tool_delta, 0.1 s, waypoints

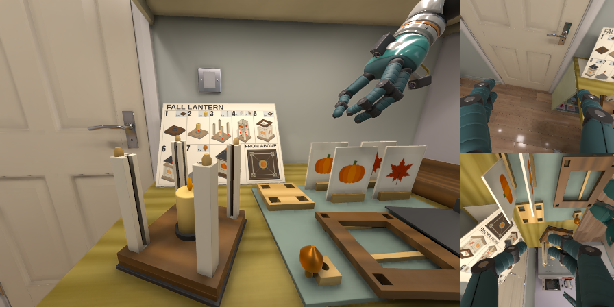R 242 -7 325, -58 82 2, 1 4 -100, 33, tips 0 -25 145, 12 25 147, -12 25 146. L -472 -103 117, -15 64 75, 98 -1 21, 126, tips 0 75 145, 12 -74 147, -12 -74 147. Base. Head 0 14. Camera 214, 0 24 97, 100 0 0

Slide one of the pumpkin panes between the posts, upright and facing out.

R558488501497501497499t500500500i500500500m500500500 L499499500 B500500499 E502500
